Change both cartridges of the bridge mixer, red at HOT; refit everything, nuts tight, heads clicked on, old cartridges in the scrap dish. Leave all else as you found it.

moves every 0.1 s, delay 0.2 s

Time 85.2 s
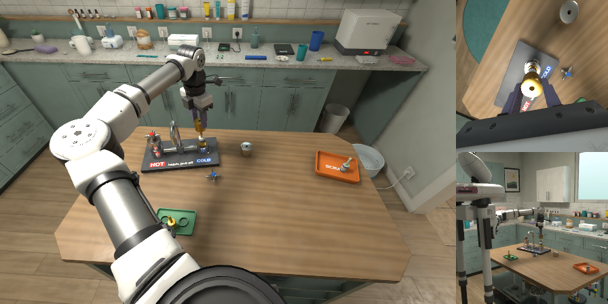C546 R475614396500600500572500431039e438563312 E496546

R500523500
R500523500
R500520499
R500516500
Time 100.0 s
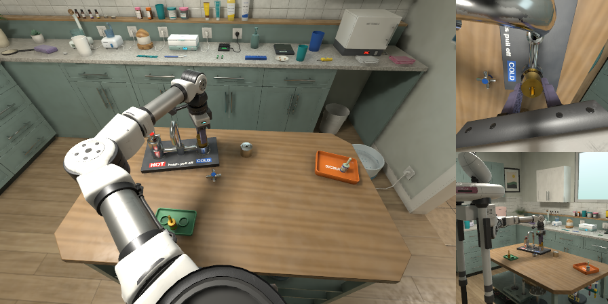C546 R475631396501600499469501595039e437575313 E496546

R500500501502555500500
R500500501502555500500
R500500501502555500500
R500500501502555500500
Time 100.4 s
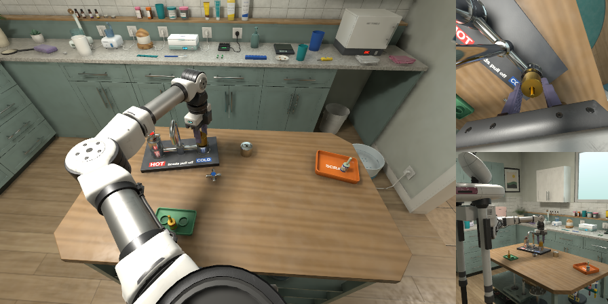C546 R475631396500600498548501588039e437575313 E496546

R500500501502555500500
R500500501502555500500
R500500501501552500510
R500500501501533499500
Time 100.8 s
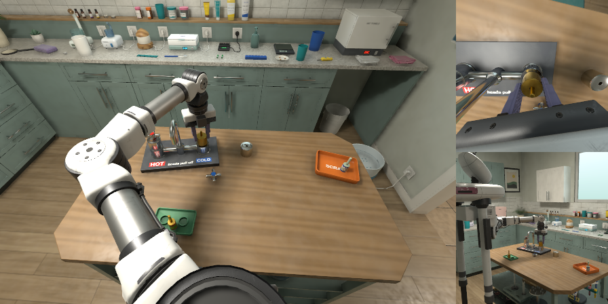C546 R475631396499600499597501525039e437575313 E496546

R500500501501512499500
R500500500
R500500499500496500500
R500500500500477500500e500502500
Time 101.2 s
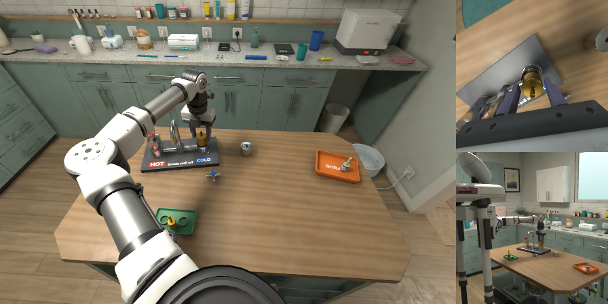C546 R475631396500600500597500476049e436575313 E496546

R500500500500457500500
R500500500499447500500
R500500500499445499500
R500500500500445499500
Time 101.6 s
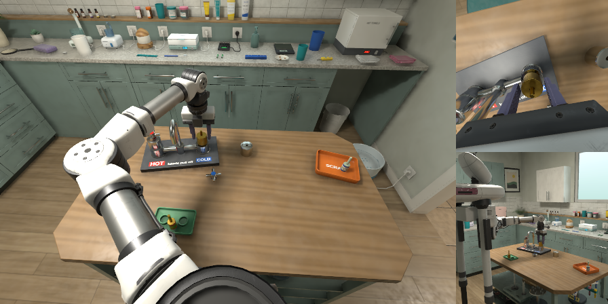C546 R475630396500600500600500508049e436575313 E496546

R500500500500445500500e499503499
R500500500500445500500
R500501500500445499500
R500500500500445499500
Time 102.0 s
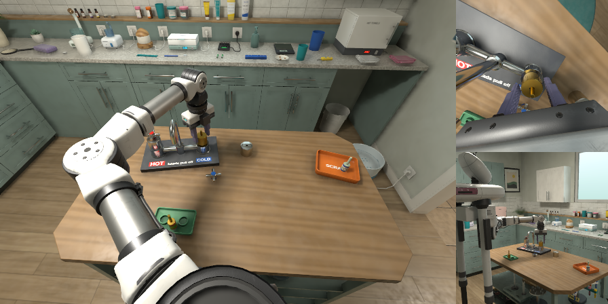C546 R475631396500600500562500578049e436575313 E496546

R500499500499445499500
R500500500499445499500
R500500500500445500500
R500500500500445500500
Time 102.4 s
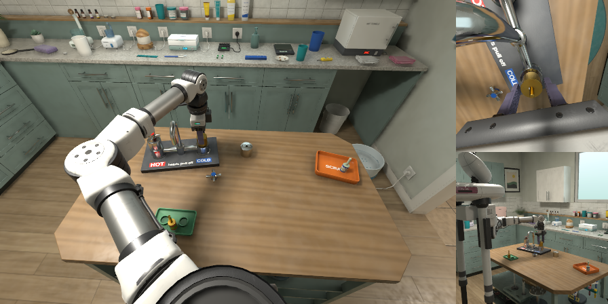C546 R475632396500600500485500599049e436576313 E496546

R500500500500445500500
R500500500500445499500
R501500500500445499500
R500500500499445499500
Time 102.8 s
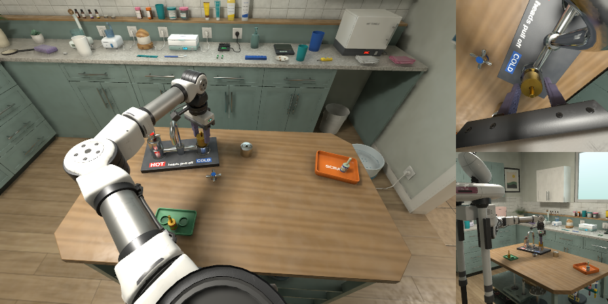C546 R475632396500600500417500557049e436575313 E496546

R500500500499445500500
R500500500500445500500
R500500500500445500500
R500500500500445499500
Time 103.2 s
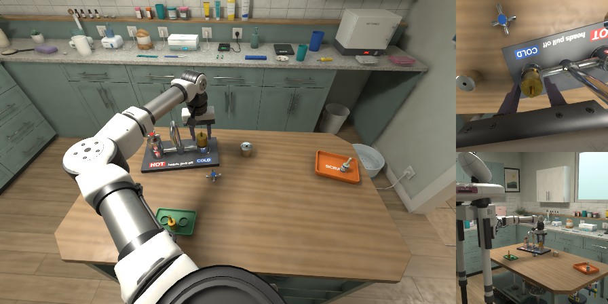C546 R475632396500600500402500478049e436574313 E496546

R500500500500449499500e499502499
R500500500499468500500
R500500500499488500500
hold
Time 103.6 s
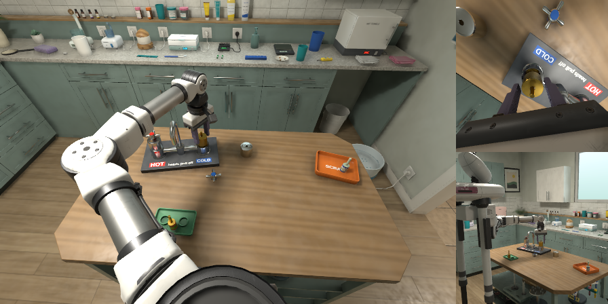C546 R475632396500600501440501420049e436574312 E496546

R500500500500500500482
hold
hold
hold
hold
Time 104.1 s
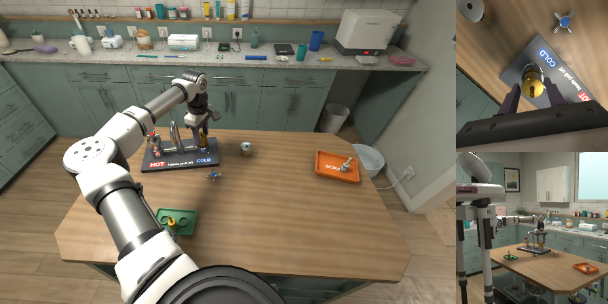C546 R475632396500600500457500410049e437574313 E496546

hold
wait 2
R500500501501522500500
R500500501501544500500
R500500501501553500500
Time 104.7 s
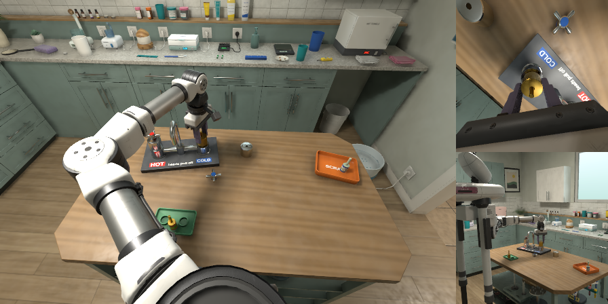C546 R475632396500600499457499410039e437574313 E496546

R500500501501553500500
R500500501501553500500
R500500501501553500500
R500500501501553500500
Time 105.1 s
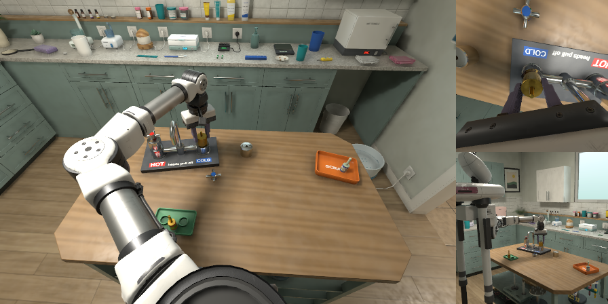C546 R475632396500600499408500460039e437574313 E496546

R500500501501553500500
R500500501501554500500
R500500501501554500500e499505499
R500500501501553500500
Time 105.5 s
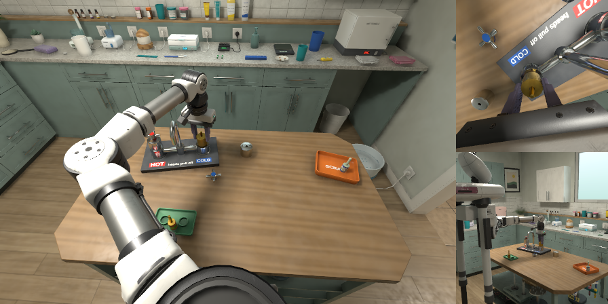C546 R475632396500600499407500537039e437574313 E496546

R500500501501553500500
R500500501501553500500
R500500501501553500500
R500500501501553500500
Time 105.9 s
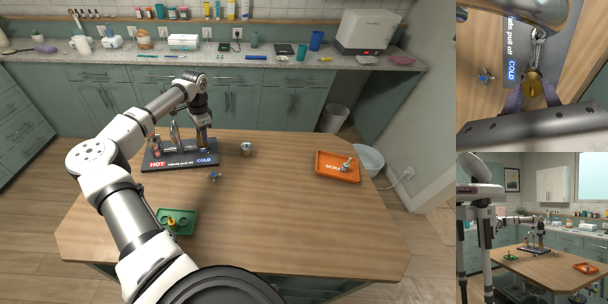C546 R475632396500600499461501592039e437575313 E496546

R500500501501553500500
R500500501501553500500
R500500501502553500500
R500500501502553500500
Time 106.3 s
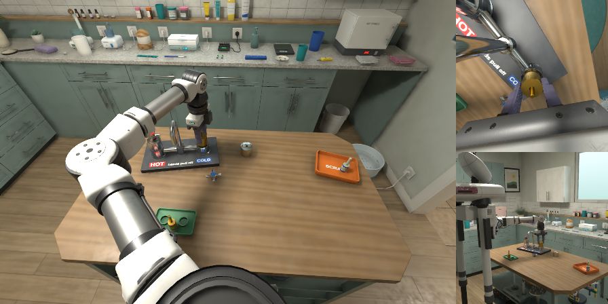C546 R475632396500600499538501593039e437575313 E496546

R500500501501553500500
R500500501501550500500
R500500501501546500500
R500500501501539500500e499503499
